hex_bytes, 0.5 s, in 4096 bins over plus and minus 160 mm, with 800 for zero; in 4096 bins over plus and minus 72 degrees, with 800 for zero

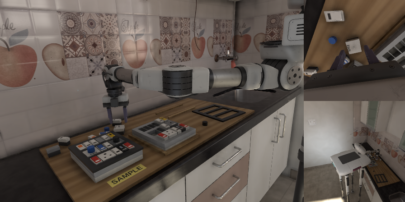R -178 322 854, 1 100 -1, 100 -1 1, 57. Base. Camera 1219, -2 27 96, 100 7 0

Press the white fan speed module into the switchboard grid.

80A7EC94D7FF8007F8BAF800800800
